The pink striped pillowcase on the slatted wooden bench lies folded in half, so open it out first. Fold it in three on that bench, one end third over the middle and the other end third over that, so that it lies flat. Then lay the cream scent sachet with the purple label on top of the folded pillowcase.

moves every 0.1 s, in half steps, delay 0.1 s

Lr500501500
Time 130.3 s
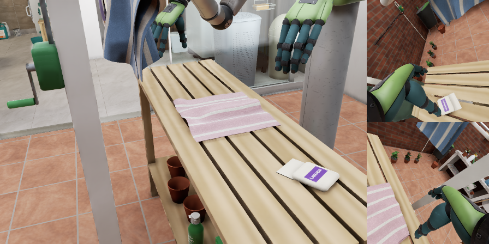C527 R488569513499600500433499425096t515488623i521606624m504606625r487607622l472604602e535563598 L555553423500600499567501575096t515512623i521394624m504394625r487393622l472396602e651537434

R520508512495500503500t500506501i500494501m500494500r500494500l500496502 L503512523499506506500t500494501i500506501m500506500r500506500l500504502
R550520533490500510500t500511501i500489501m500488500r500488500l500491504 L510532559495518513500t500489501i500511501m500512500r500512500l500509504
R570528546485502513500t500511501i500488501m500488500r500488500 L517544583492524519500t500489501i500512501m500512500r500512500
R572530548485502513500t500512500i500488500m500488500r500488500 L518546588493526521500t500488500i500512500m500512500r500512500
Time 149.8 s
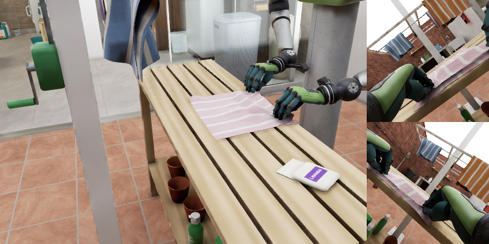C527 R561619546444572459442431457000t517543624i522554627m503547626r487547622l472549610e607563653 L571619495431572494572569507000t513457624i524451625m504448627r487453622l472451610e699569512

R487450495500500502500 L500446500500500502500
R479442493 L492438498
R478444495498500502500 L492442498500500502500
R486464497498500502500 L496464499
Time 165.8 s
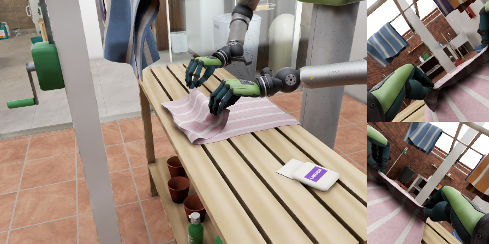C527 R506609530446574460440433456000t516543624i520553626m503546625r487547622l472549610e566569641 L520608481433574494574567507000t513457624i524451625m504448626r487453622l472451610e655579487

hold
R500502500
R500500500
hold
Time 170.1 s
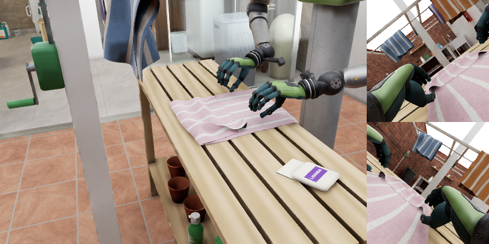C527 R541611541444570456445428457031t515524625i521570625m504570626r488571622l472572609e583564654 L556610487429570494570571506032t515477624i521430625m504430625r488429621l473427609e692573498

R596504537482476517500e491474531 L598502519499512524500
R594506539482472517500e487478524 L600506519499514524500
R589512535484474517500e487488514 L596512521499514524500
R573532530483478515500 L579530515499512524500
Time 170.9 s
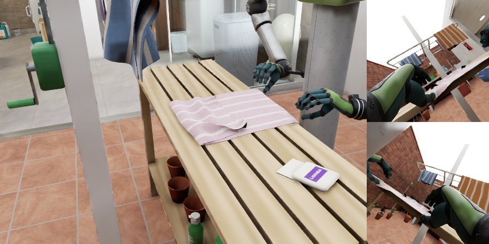C527 R573621553447540425477408467031t515524625i521570625m504570626r488571622l472572609e583566651 L590621494409540506540592497032t515477624i521430625m504430625r488429621l473427609e700568502

R504516501498500502500
hold
L498500500
hold
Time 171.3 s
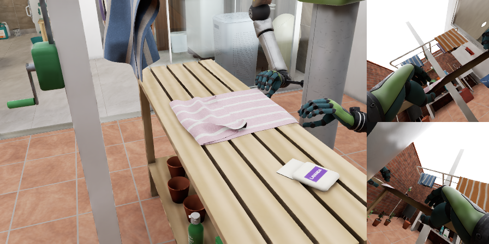C527 R574625553447537424479407470031t515524625i521570625m504570626r488571622l472572609e584567649 L590624494407537508537593497032t515477624i521430625m504430625r488429621l473428609e699569502

hold
R480492498500506500500 L483502503
R464486494500514500500 L469502503
R465490492500524500500 L465502499
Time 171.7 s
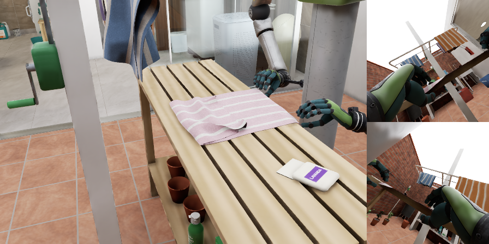C527 R570624553444537426477407471031t515524625i521570625m504570626r488571622l472572609e584567649 L587625495407537508537593497032t515477624i521430625m504430625r488429621l473428609e696570502

R473496490500530500500 L472500496
R481494492500528500500 L478490495
R487486495500522500500 L484480497e503498505
R495480497 L493470496
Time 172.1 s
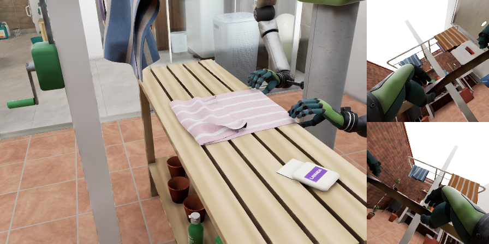C527 R565622551430537439472407476031t515524625i521570625m504570626r488571622l472572609e591569647 L582623494408537508537593497032t515477624i521430625m504430625r488429621l473428609e694572501

R498478500e494494509 L498468500
R498486500 L500480500
L500492500
hold
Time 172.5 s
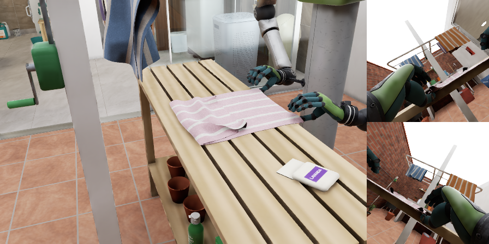C527 R565619551430537440472407476031t515524625i521570625m504570626r488571622l472572609e590568648 L582618493408537508537593497032t515477624i521430625m504430625r488429621l473428609e697570502

hold
R502502500t500504500i500497500m500497500r500497500l500497500 L502502500t500497500i500501501m500503500r500502500l500503500
Rt500506500i500495500m500494500r500494500l500495500 Lt500495500i500503501m500505500r500504500l500505500
R502502502t500506500i500495500l500495500 L502502500t500495500i500504500m500505500l500505500
R502502502t500506500i500495500m500494500r500494500l500495500 L502502500t500495500i500506500m500505500r500504500l500505500
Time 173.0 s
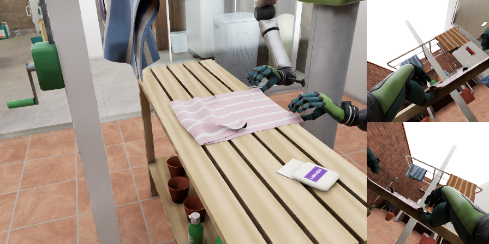C527 R565619551430537439472407476022t515529625i521566625m504565626r488566622l472568609e590568648 L582618493407537507537593497024t515473624i521432626m504434625r488432621l472432609e697570502

R502504502t500505500i500495500m500494500r500494500l500495500 L502504500t500496500i500506500m500505500r500504500l500505500
Rt500505500i500495500m500494500r500494500l500495500 L502504500t500496500i500505500m500505500r500504500l500505500
R502502500t500505500i500495500m500494500r500494500l500495500 L502502500t500496500i500506500m500506500r500504500l500505500
R502502500t500505500i500495500m500494500r500494500l500495500 L504502501t499496500i500506500m500506500r500504500l500505500
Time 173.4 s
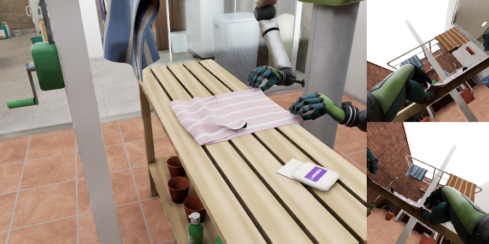C527 R565620552430537439472407476009t515535625i521560625m504558626r488559622l472562609e590568648 L582619494407537508537593497013t516468624i521439626m504440626r488437621l472438609e697570502

R502502502t500506500i500495500m500494500r500494500l500495500 Lt499496500i500506500m500506500r500504500l500505500
R502502502t500506500i500494500m500494500r500494499l500495500 L502502500t500496500i500507500m500506500r500504500l500505500
Rt500506500i500494500m500494500r500494499l500495500 L502502498t500495500i500507500m500506500r500504500l500505500
R502502500t500507499i500494499m500494499r500494500l501495500 L502502498t500495500i500507499m500506500r500504500l500505500
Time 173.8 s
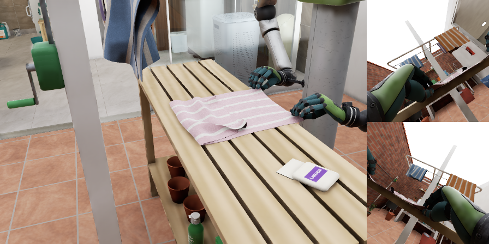C527 R566620552430537439472407476000t515539625i521555626m504552627r488551621l472556609e590568648 L583619494407537508537593497001t515463624i521446626m504448626r488442621l472444609e697570502

R502504500i500493499l501495500 L502504500t500495500i500507498m500506499r500504500l500505500
R500500500500502498500t500505498i500496499m501496498r500497500l500494500 L500500500500500498500t500493499r500504500l501505500
R490482498504502493500t501513495i499492497m501494497l500496500 L491482496502500492500t500493498r500507500l501504500
R481464494505500487500t502521492i498489495m501492496 L479462491503498488500t501484495i499509497m501506497r500507500
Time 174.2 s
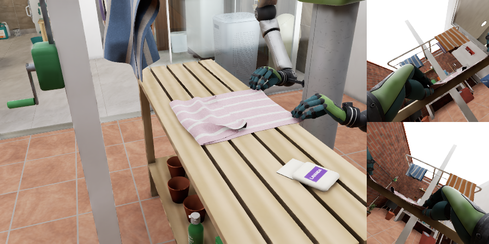C527 R565619552430539440469408475000t515539626i522553626m504550626r488547622l472550609e591568649 L583619493408540508539592498000t515463626i521448626m503450627r488447621l472450609e698569501

R473454492505500485500t503526490i498487495m501491496 L475452493503498484500t502477491i498513495m501508496
R475456491503500486500m501492496 L477454493505498485500t502476490i498514494m501508496r500503500
R487472495502500492500 L487472495t503476490i499514494
R496490499 Lm501508496
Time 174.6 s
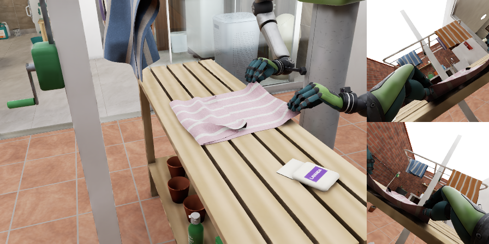C527 R561611550434547442461412473000t514540625i520553626m504550627r488547622l472549609e588563655 L578610492413548508548588501000t514462625i520449626m503450626r488453621l473451609e702566498

L500498500
hold
Lt502480492i495512495
hold
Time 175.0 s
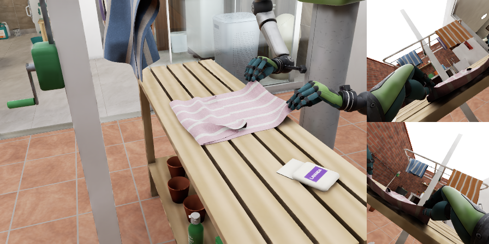C527 R560611551434547442461412473000t514540625i520553626m504550627r488547622l472549609e588563655 L578610492412548507548588501000t515458624i525451625m503453625r488453621l473451609e703566499

hold
hold
Li497513494
hold
hold
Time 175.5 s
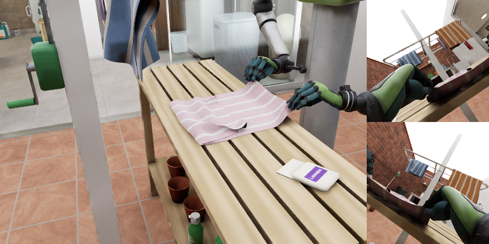C527 R560611550434547442461412473000t514540625i520553626m504550627r488547622l472549609e588563655 L578610492412548507548588501000t515457624i526451625m503453626r488453621l473451609e702566499

Li494511495
hold
Re508498502
R500500498e540496504 Li497513495
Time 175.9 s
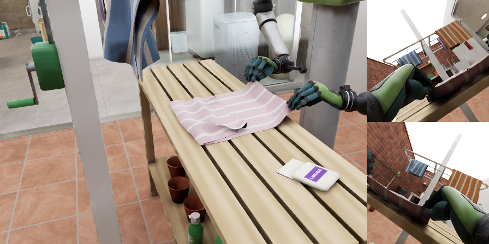C527 R560611551434547442461412473000t514540625i520553626m504550627r488547622l472549609e589563655 L578610492412548507548588501000t513456623i521450625m503452626r488453621l473451609e702566499

R500498498e569494504 Lm502507497
Re580492501
R500500500498500500500e581492495
Re582490489
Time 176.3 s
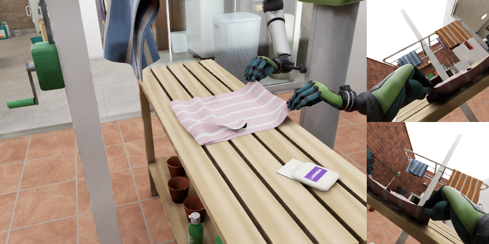C527 R560611550434547441461412473000t514540625i520553626m504550627r488547622l472549609e605562655 L578610492412548507548588501000t513457624i519450625m504452626r488453621l473451609e702566499

Re579490482
R500500500e576490478
Re571490472
Re568490470
